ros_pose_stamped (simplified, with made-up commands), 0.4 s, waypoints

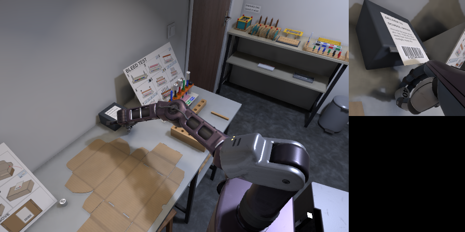R 619 -417 27, 0 0 -100, 37 -93 0, 14, tips 12 26 104, 21 52 105, 5 53 105, -8 33 50, -18 33 45. Base. Camera 155 226 843, 23 -69 -69, -94 -34 3
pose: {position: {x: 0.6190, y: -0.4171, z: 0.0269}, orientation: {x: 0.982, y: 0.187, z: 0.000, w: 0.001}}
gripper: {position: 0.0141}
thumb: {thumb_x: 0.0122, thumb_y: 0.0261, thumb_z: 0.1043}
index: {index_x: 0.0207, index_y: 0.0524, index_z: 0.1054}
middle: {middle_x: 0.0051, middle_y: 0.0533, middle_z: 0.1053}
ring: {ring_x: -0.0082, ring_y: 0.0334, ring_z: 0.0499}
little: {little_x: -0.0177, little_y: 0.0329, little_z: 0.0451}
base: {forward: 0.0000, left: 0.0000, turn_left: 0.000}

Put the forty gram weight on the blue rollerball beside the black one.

pose: {position: {x: 0.6091, y: -0.4310, z: 0.1108}, orientation: {x: 0.979, y: 0.204, z: 0.001, w: 0.001}}
gripper: {position: 0.0000}
thumb: {thumb_x: 0.0135, thumb_y: 0.0383, thumb_z: 0.1006}
index: {index_x: 0.0193, index_y: 0.0461, index_z: 0.1035}
middle: {middle_x: 0.0050, middle_y: 0.0469, middle_z: 0.1028}
ring: {ring_x: -0.0082, ring_y: 0.0339, ring_z: 0.0483}
little: {little_x: -0.0177, little_y: 0.0338, little_z: 0.0438}
